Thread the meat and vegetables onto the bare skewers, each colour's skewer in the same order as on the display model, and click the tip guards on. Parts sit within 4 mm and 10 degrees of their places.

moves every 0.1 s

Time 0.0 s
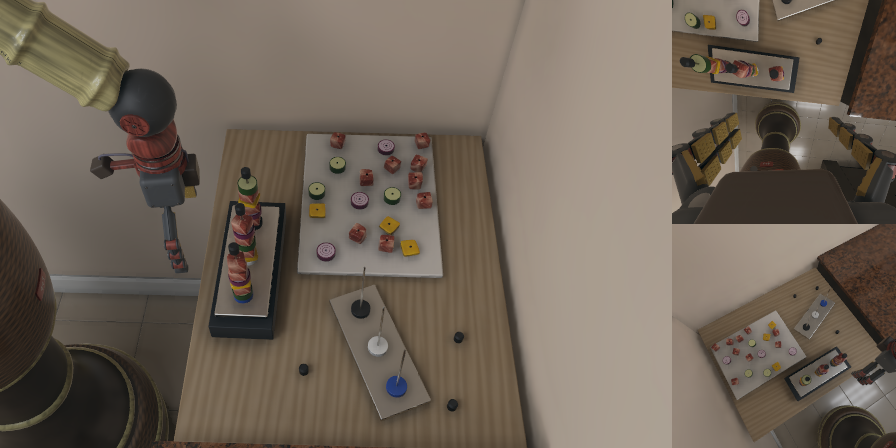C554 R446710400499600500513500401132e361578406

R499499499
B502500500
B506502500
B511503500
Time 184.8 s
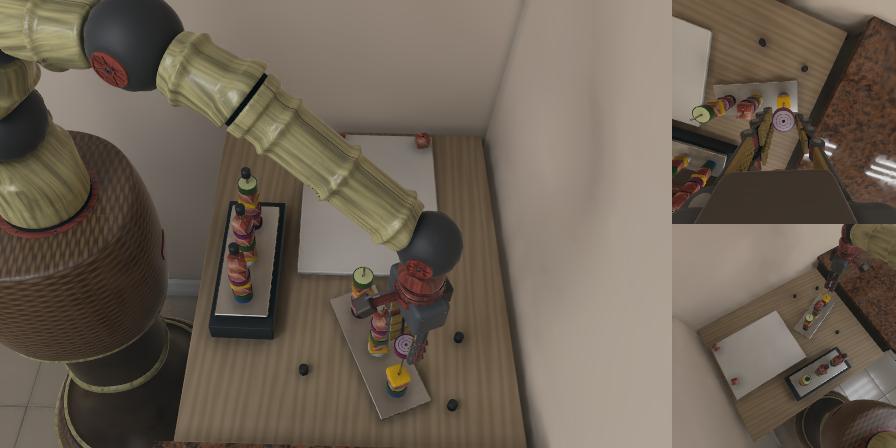C554 R535734365500600500535500406036e448617402

R499504501
R499507501
R498511501
R498515501
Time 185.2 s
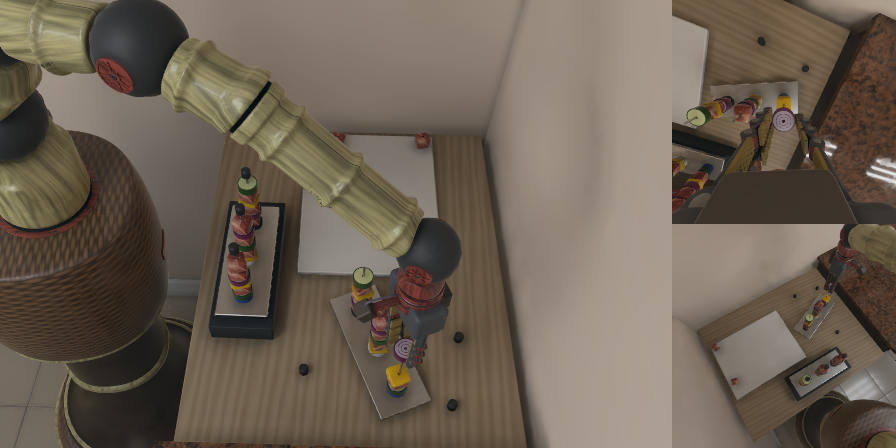C554 R535738365500600500535500406036e449618401

R498524501
R499533501
R499538501
R499537501
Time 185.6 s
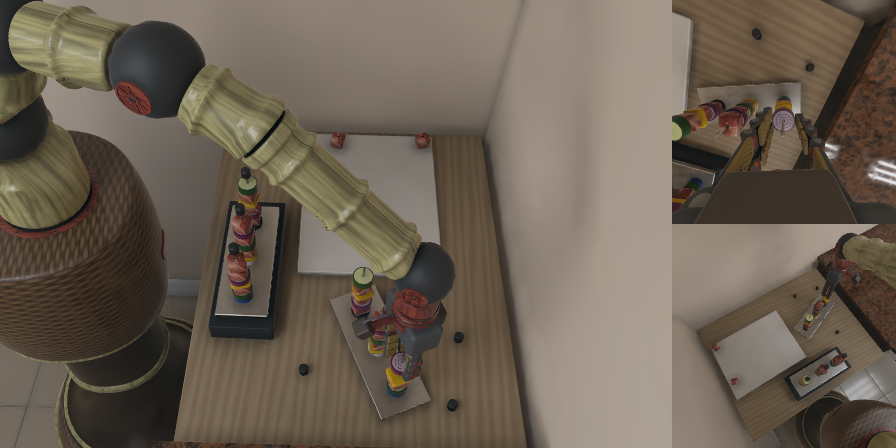C554 R535753365499600501535501406036e453625400

R498528501
R498518501499500499513
R498507501
hold
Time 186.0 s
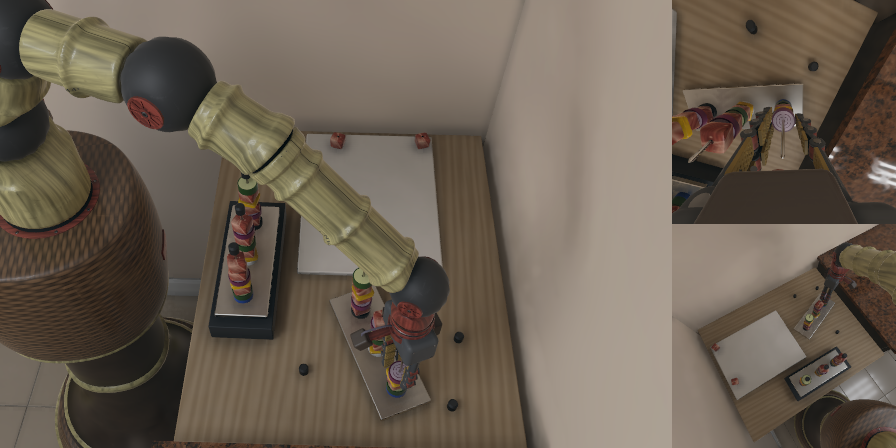C554 R535760365500600500535500406036e455630399

hold
hold
hold
hold
hold
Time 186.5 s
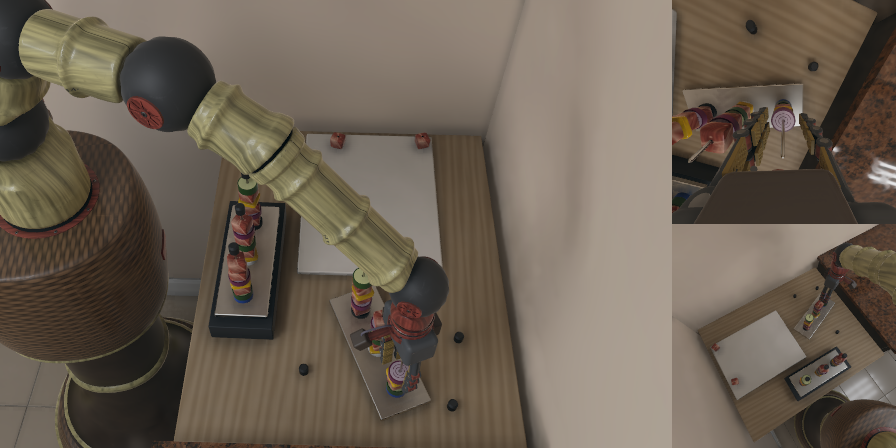C554 R535760365500600500535500406049e455630399

R498485501
R498470501
R499454501
R498447502500500500493
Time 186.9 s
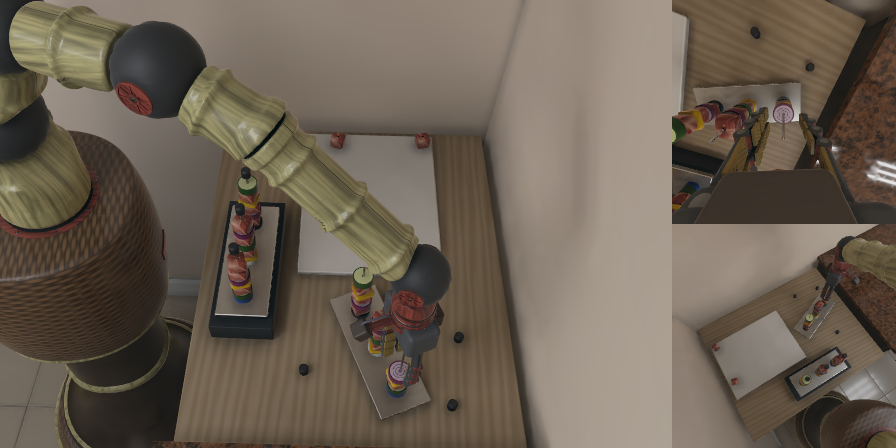C554 R535750365500600500535500406049e452624400

R499444506
R497448513
R494465530501503501500
R491482545501506501500
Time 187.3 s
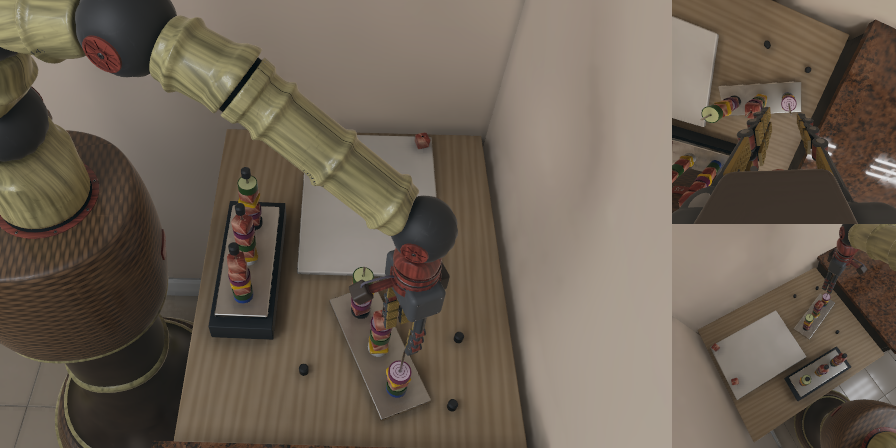C554 R534730371501600500534500406042e446612405

R489499555500508501500
R490505556500508500500
R489510556501508500500
R490510554501507500500
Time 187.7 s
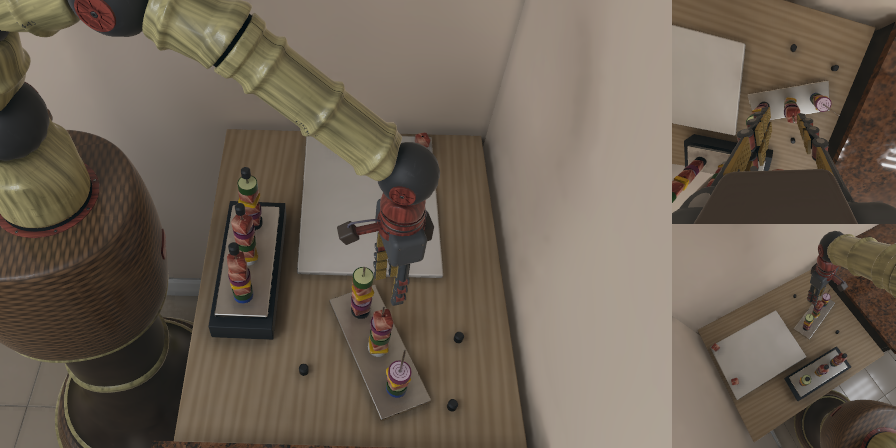C554 R530732394500600499523499403042e442608416

R489512554501507500500
R490512554501508500500
R489512554501508500500
R490512554501508500500
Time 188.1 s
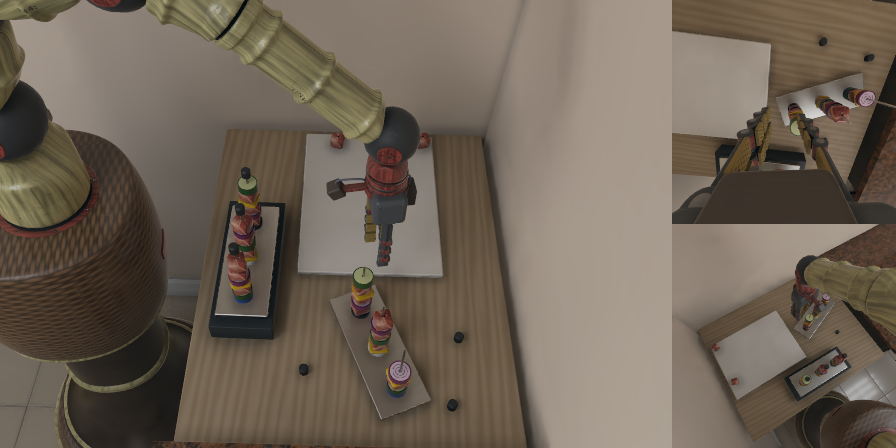C554 R526738416500600499512499401042e440607425

R490512554501507500500
R489513554501507500500
R490513553501508500500
R490513553501508500500
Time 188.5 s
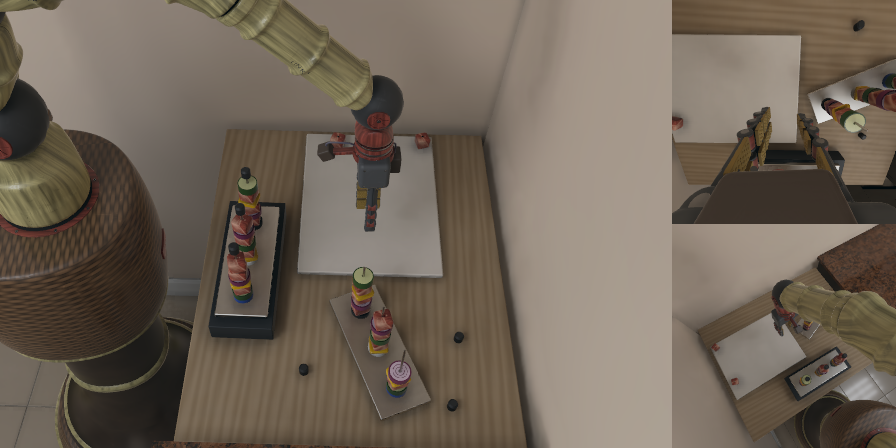C554 R522744439501600499501499400042e440607435

R490514553501507500500
R490513553501507500500
R489513552501508500500
R490512552501508500500
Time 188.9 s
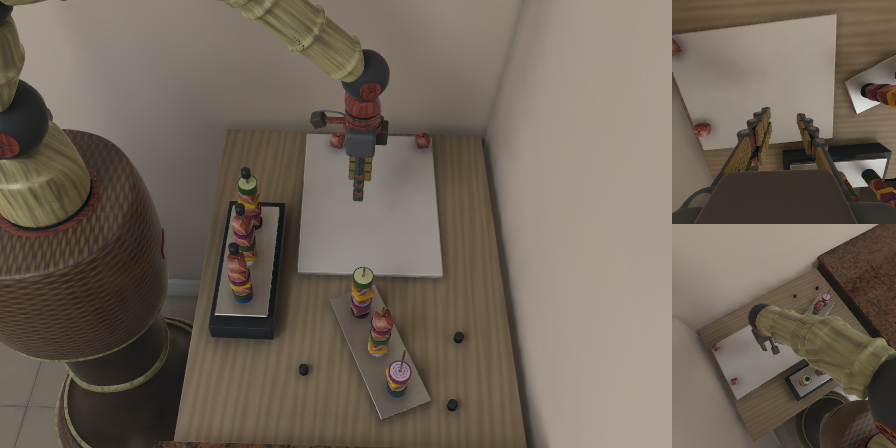C554 R519750461500600499489499401042e441610445

R490513552501508500500
R490513552501507500500
R490513552501507500500
R490513552502508500500
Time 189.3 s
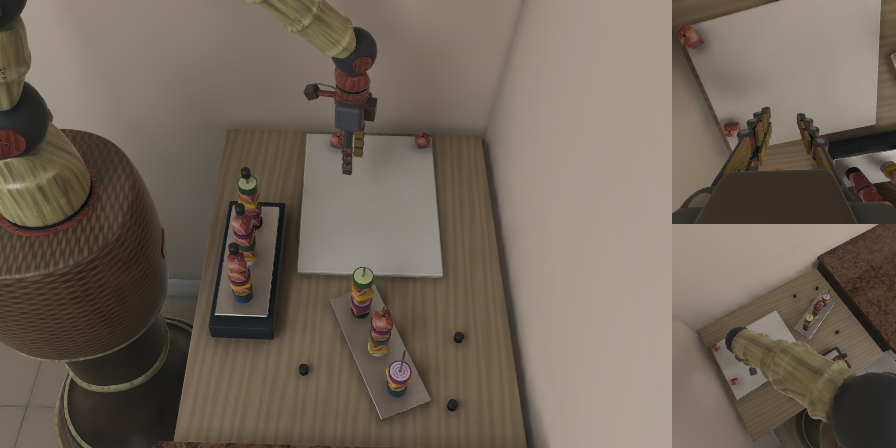C554 R515756484500600499479499402042e443614457

R490512552502508500500
R490512551501507500500
R491511548501504500500
R492512543501502500500
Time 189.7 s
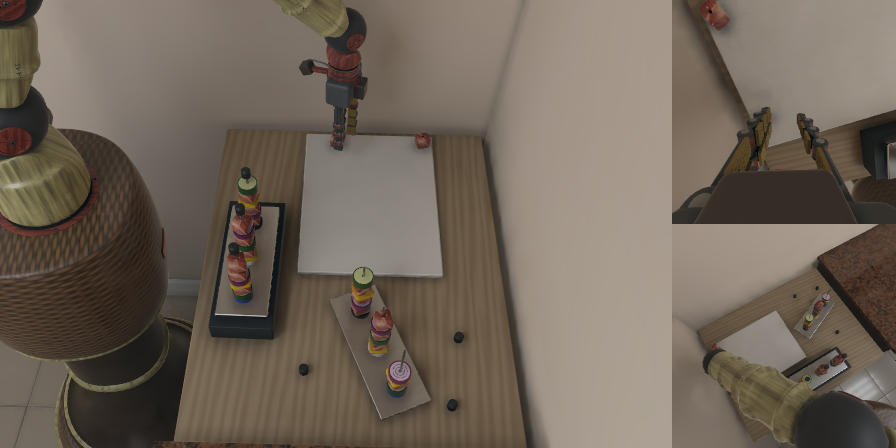C554 R511762506500600499469499405042e444620469

R494510531
R496507519
R497503507
hold
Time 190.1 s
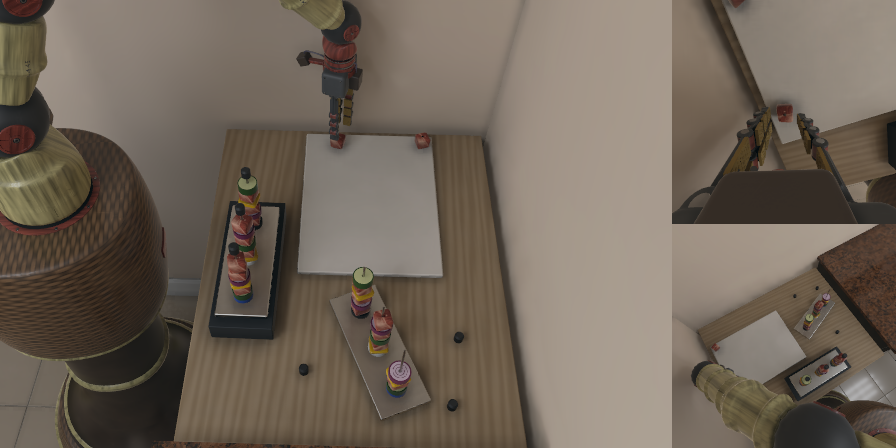C554 R509766516500600499469499405042e444624474

hold
hold
R500498500
Re494515496
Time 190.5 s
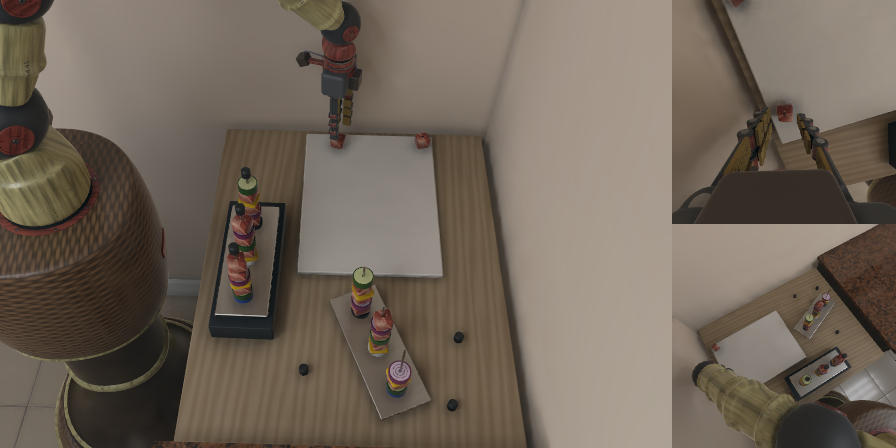C554 R509766516500600500469500405042e444624474

hold
R498498498
R498504498500499500500
R499514498500498500500
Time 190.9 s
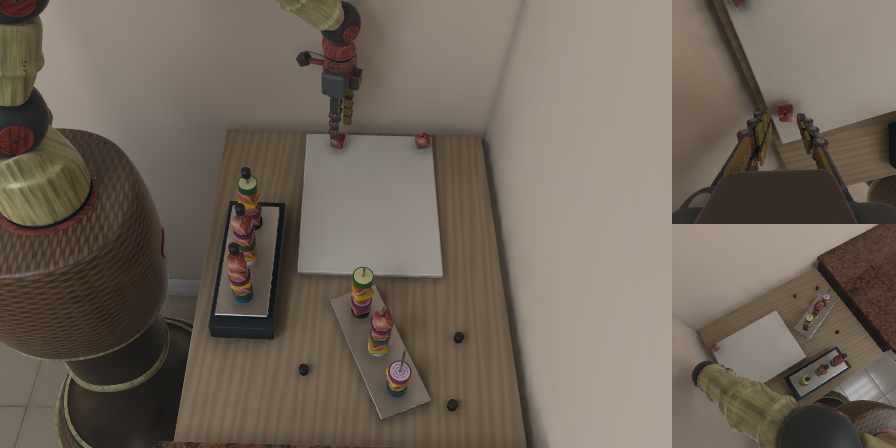C554 R509767516500600500469500405042e443626474

R499520498500497500500
R500519498
R500513499501500499485
R498506498
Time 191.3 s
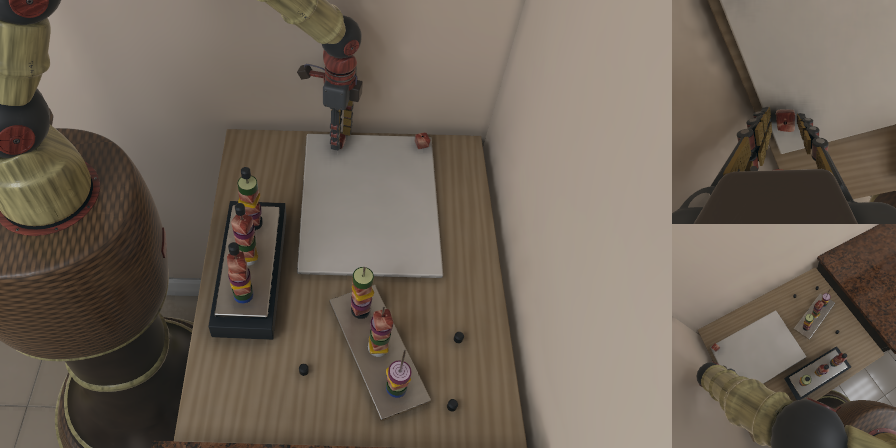C554 R510774515500600499472499404042e446631475

R498500498
hold
Re500512499
hold
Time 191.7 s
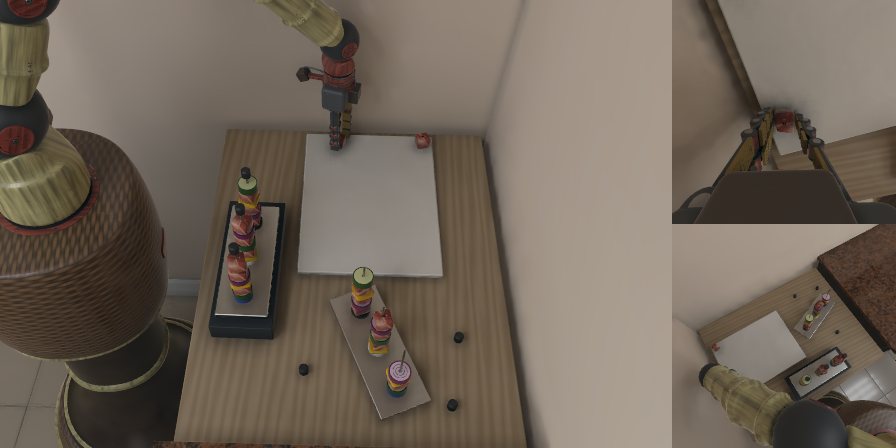C554 R509776515500600500471500404031e446631475

hold
hold
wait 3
R499498498
R499498497
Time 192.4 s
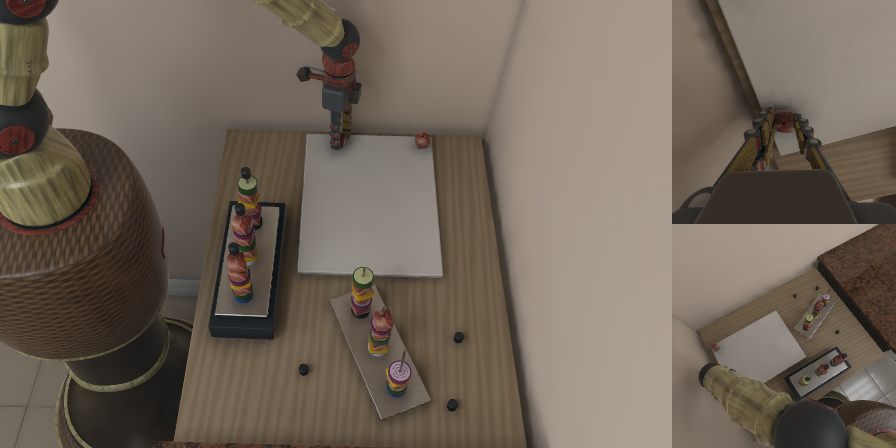C554 R509776515500600500471500404029e445632475

hold
hold
hold
R500489491e500499495
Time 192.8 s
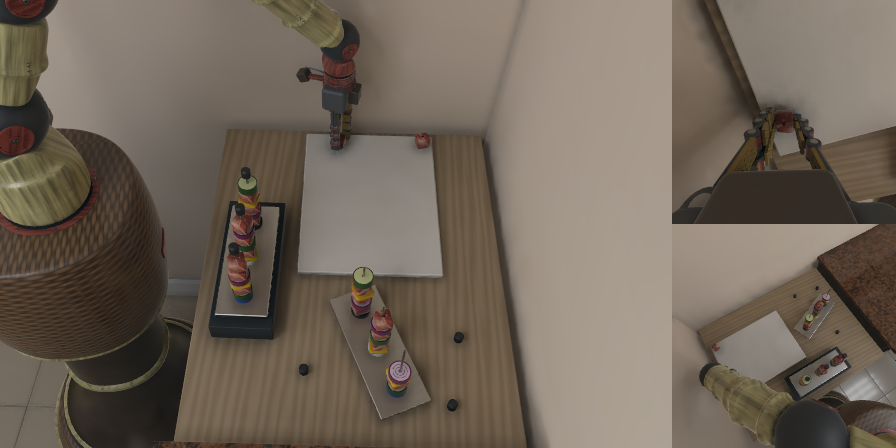C554 R509776515500600500471500404029e445632474

R502479481e497491489
R505471466500500500500e497485479
R507469456
R507472450500497500500
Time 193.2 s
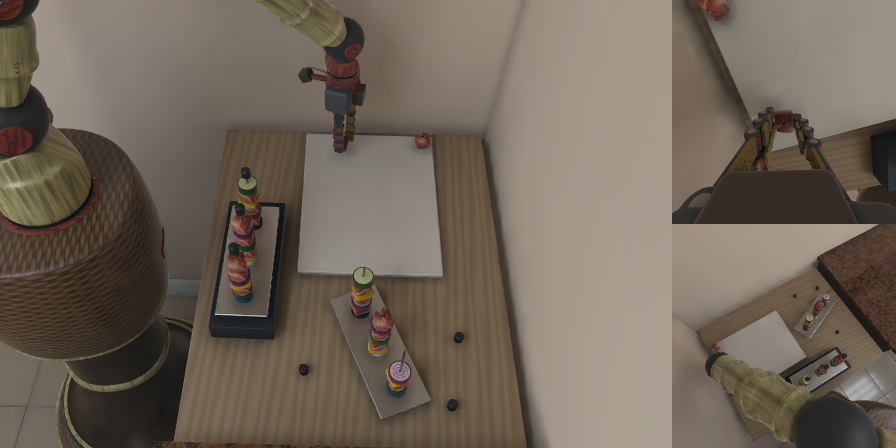C554 R511766503500600500471501404029e442624466

R508474449499495500500
R508475448499493500500
R509475448499492500500
R508476448499492500500
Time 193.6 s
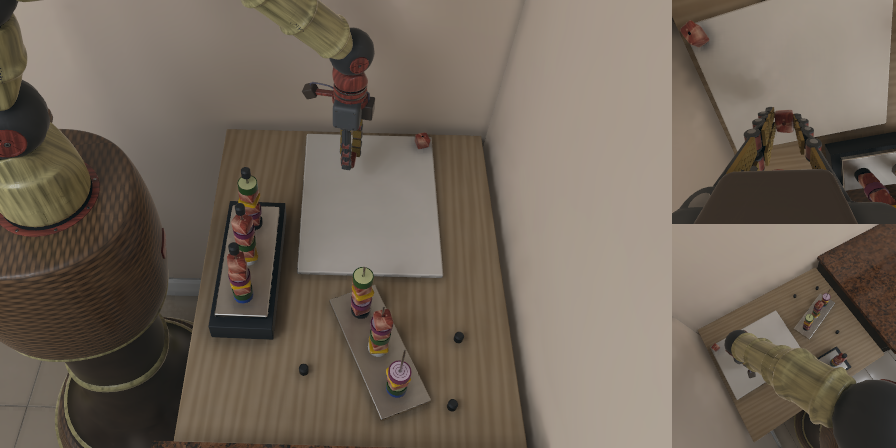C554 R515756482501600501480501402029e440616454

R508475448499492500500
R508476447499491500500
R509476447499491500500
R508476447499492501500
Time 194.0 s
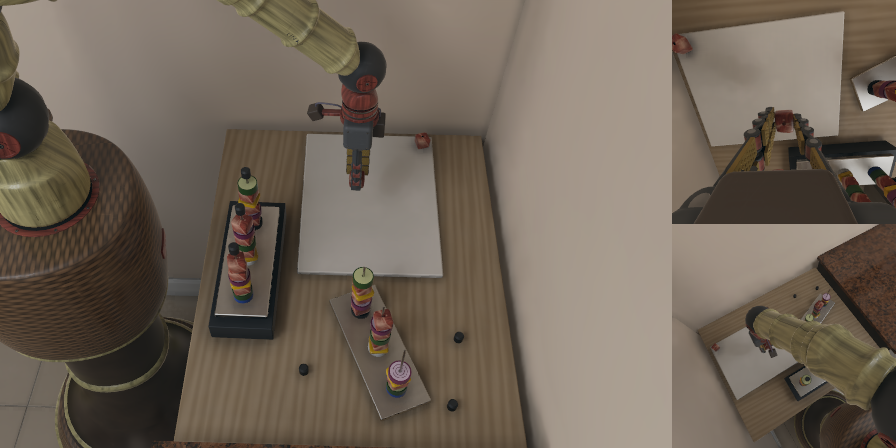C554 R518746460501600501492501400029e438610443

R509475448499492500500
R509475448499492500500
R508476448499491500500
R508478447499491500500
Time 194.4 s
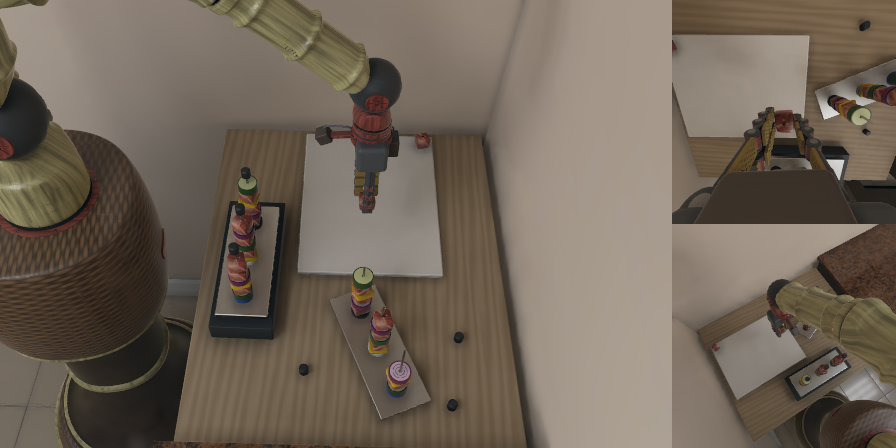C554 R522737439500600501504501400029e436606434

R508480446499492500500
R508484445499492500500
R509486444499492500500
R509491444499492500500
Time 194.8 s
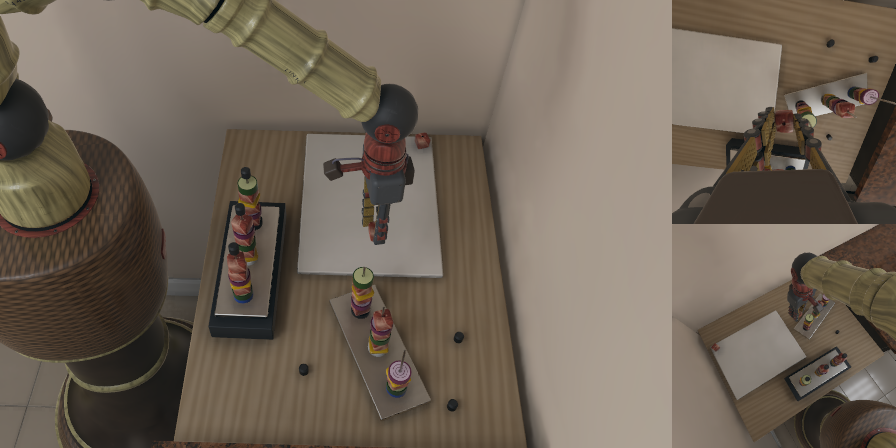C554 R526730416500600501516501401029e437604425

R510493444499492500500
R509498444499492500500
R509500444499492499500
R508503445499492499500
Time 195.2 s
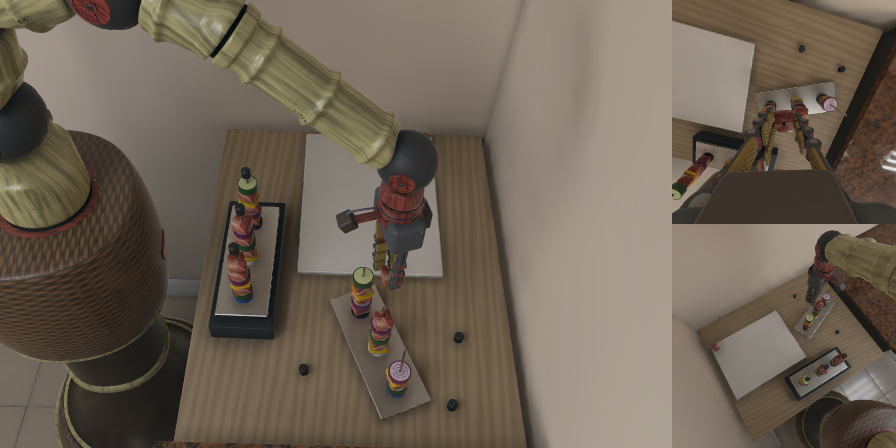C554 R530729392500600501528501404029e441607415

R509503445499492499500
R508504449499494500500
R507504455
R505504467
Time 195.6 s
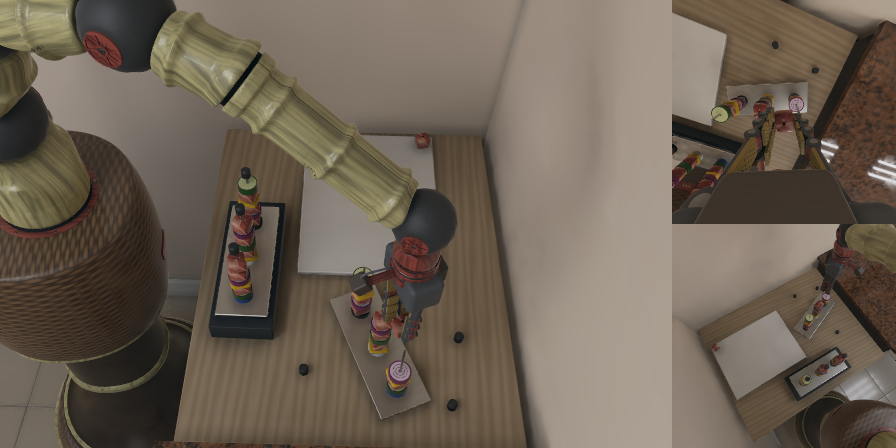C554 R534732370500600501536501407029e447613404

R502503479
R500500491
R499498499
hold
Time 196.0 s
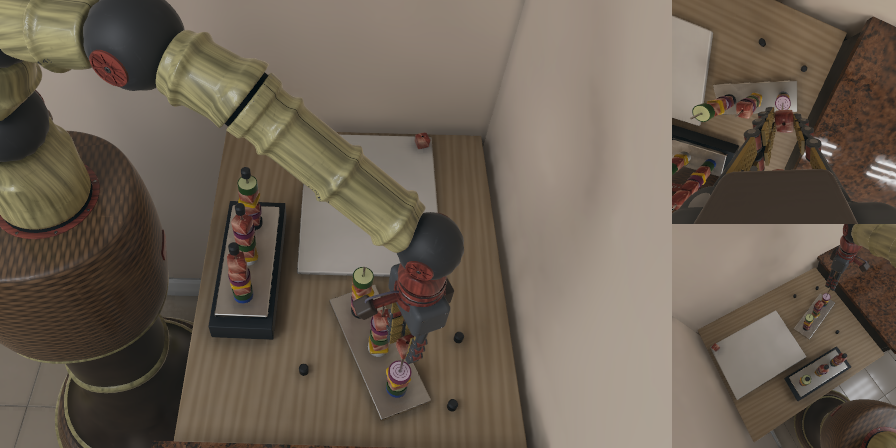C554 R535733364500600501536501407029e448615401

Re501509502
hold
R499498500
hold
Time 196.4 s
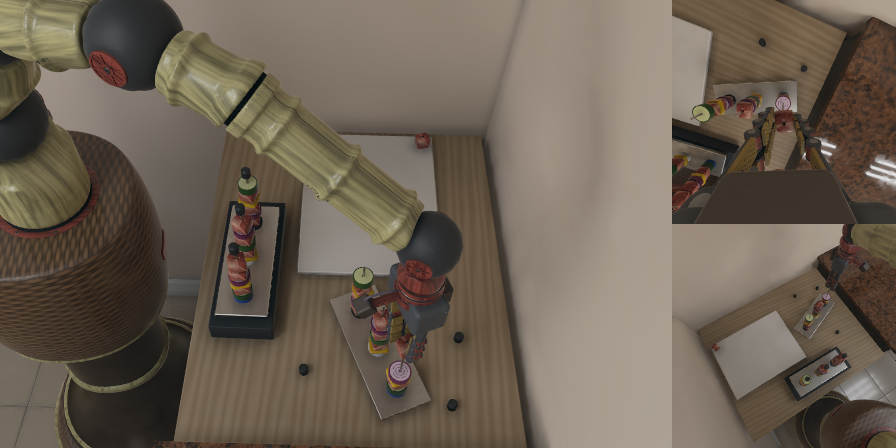C554 R535733364500600500536500407029e448616401

R499499501
R499500502
R498503502
R498506501
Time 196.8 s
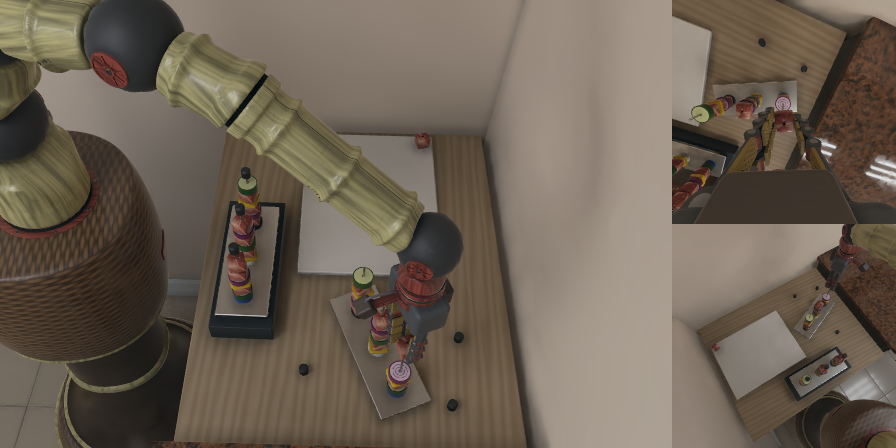C554 R535734364500600500536500407029e448617401

R498510501
R499513501
R499522501499500500497
R498535501
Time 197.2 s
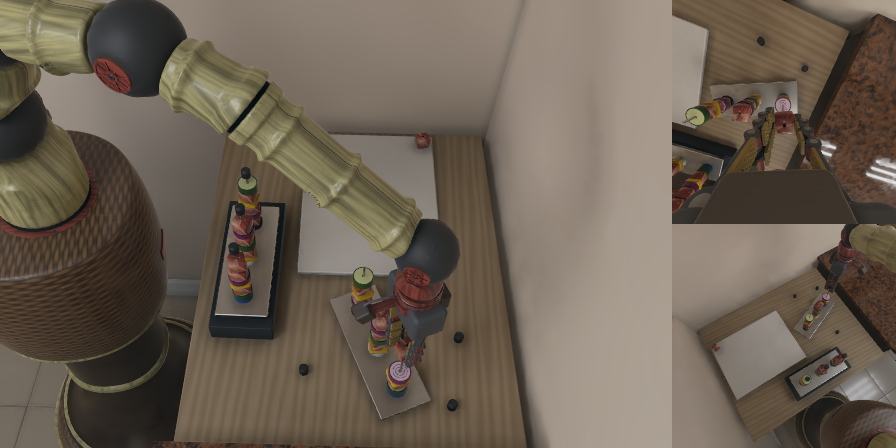C554 R535739364500600500536500407030e450619401

R498541501500500500500
R498540501
R497529501
R497515502500500499511
